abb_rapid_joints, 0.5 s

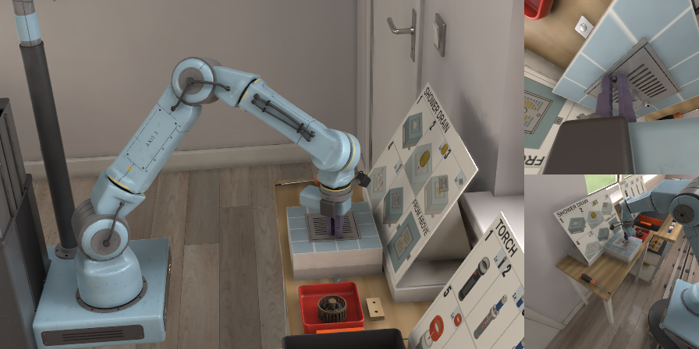R joints -18 35 -43 92 5 75 72, 578 -93 88, 0 0 -100, -83 56 0, 7. Torso joints 345. Base. Camera 404 -1583 1078, 1 87 -49, 100 -5 -5
MoveAbsJ [-17.8,34.7,-42.7,92.1,4.6,74.8,71.7], vmax, fine, tool0;
g_MoveTo 7.5;
Set_torso [344.9];
Set_base [0.0,0.0,0.0];

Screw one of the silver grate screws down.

MoveAbsJ [-27.8,42.6,-62.7,93.0,16.5,82.5,120.7], vmax, fine, tool0;
g_MoveTo 0.5;
Set_base [0.0,0.1,0.0];
